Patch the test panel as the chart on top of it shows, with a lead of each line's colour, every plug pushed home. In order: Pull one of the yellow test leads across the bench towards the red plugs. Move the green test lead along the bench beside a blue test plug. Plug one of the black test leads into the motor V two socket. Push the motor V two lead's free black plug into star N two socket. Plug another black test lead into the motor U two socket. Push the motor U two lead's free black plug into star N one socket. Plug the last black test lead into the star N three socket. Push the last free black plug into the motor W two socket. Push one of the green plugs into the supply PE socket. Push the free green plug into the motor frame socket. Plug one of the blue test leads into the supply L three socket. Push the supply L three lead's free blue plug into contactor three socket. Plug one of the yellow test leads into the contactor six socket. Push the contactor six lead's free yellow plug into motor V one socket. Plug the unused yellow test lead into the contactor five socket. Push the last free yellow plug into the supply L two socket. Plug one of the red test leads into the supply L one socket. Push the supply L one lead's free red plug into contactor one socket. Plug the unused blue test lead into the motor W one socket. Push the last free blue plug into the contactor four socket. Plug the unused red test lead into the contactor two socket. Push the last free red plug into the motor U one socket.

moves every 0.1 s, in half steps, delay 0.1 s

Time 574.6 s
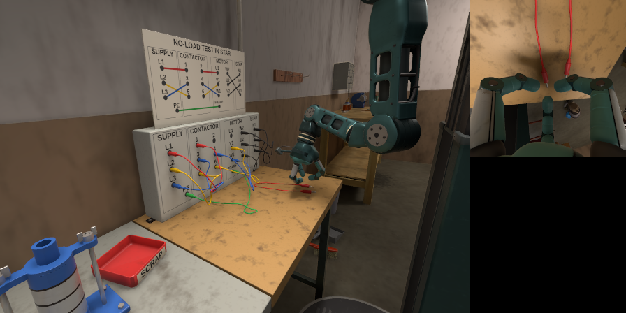C516 R565582445511596526574475562019t500480634i514508633m485508633e593527378

R496500501519432507500t500498502i504502503m496502503
R498500502524434505500
R498500502524434503500t500498502
R498500502524434501500
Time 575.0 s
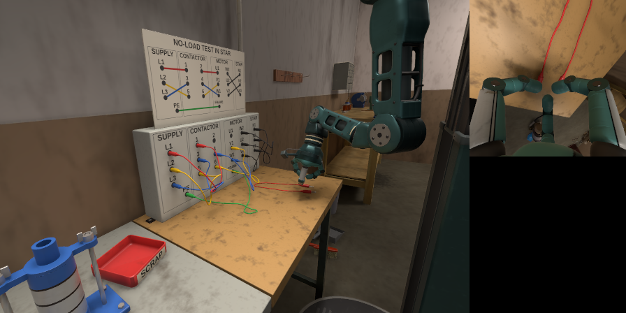C516 R564582445494592538544468584020t500480635i515509635m484509635e593527375

R495500503523432497500
R495500503523432495500
R495500503521432493500
R498500502517432490500
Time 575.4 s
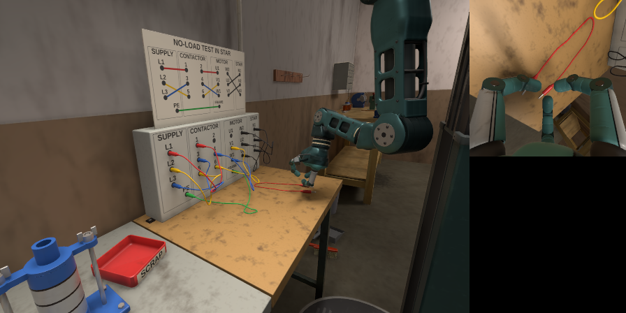C516 R562582446472585545496452588024t500480636i517510636m482510636e593526371

R497500504516432488500
R495500505514432486500
R495500505512432486500
R495498503510432485500
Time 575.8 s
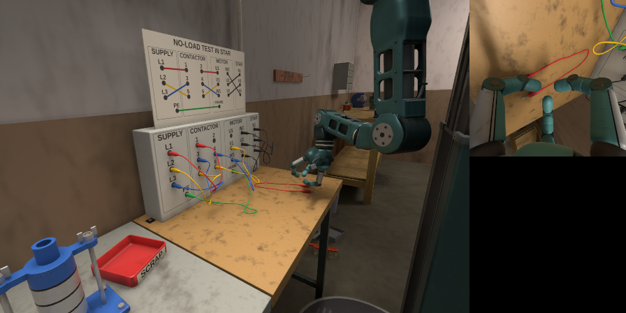C516 R562582447460583539458445573024t500480636i517510636m482510636e593526373

R497498504508432483500
R495498505504432482500
R495500505502430482500
R495500505500432482500
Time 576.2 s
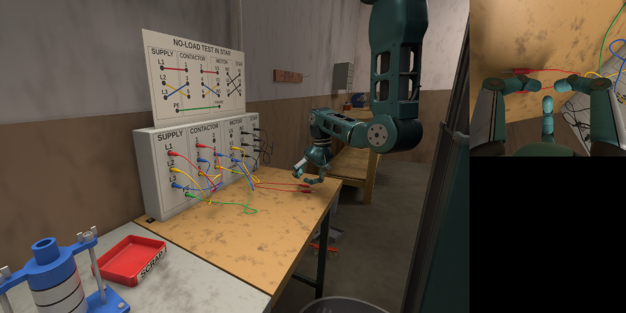C516 R561582447454586522424449540024t500480636i517510636m482510636e592527378

R493500505499432480500
R493498505497432479500
R493498505493432479500
R493498505491434481500
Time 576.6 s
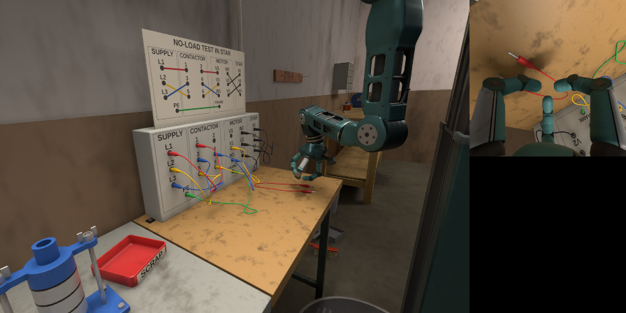C516 R560582448463593498408463493024t500480636i517510636m482510636e589528388

R491500505487434480500
R491500505483434477500
R491500505479436477500
R491500505477438477500
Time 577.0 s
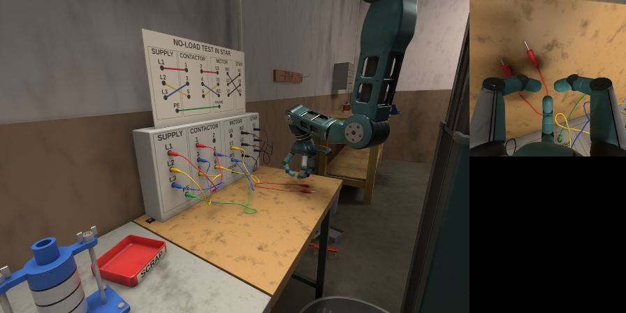C516 R559582448481595477414472458024t500480636i517510636m482510636e586528396

R491500505475440478500
R492500503475440478500
R494500503480436481500
R494500501489432488500
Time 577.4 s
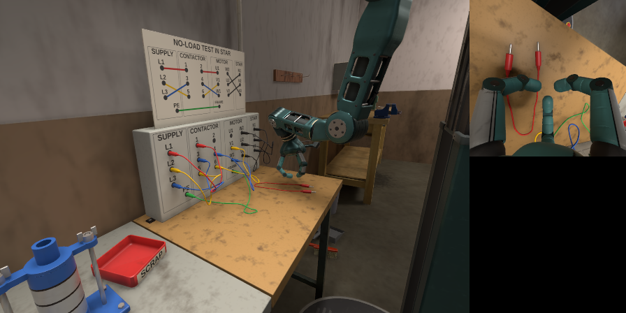C516 R558582448514589457438474426024t500480636i517510636m482510636e576526407

R494500499495430493500
R494500497499430496500
R496500497499430494500
R496500497499432494500
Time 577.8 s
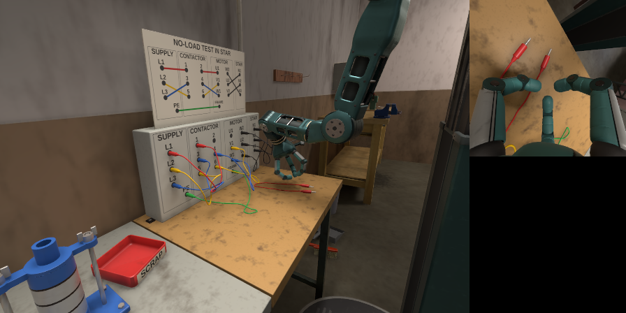C516 R557582449536586465474473407024t500480636i517510636m482510636e576526404

R496500497501444496500
R498500498500460498500
R500500498500478500500
R500500500
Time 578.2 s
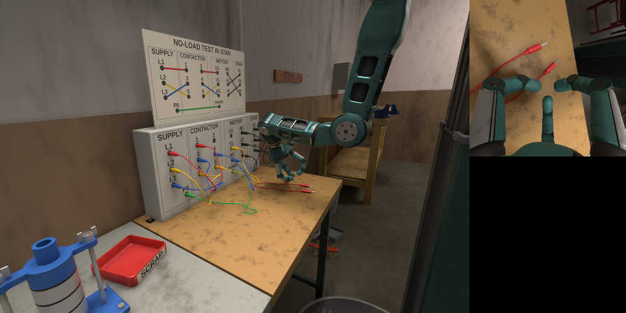C516 R557581449551585484514473405024t500480636i517510636m482510636e580528398

R500500500500500500500
hold
hold
R515512496
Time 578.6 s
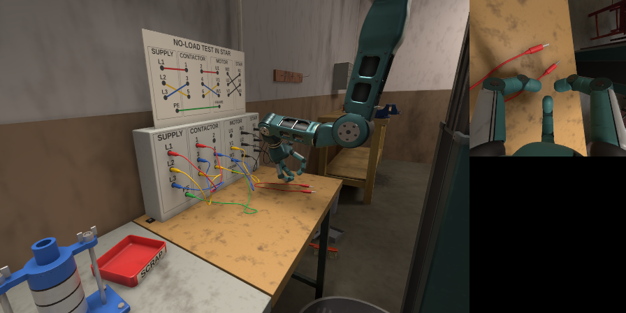C516 R557581449551585484515474405024t500480636i517510636m482510636e580528398

R529524492
R538530489
R536530489
R536530489
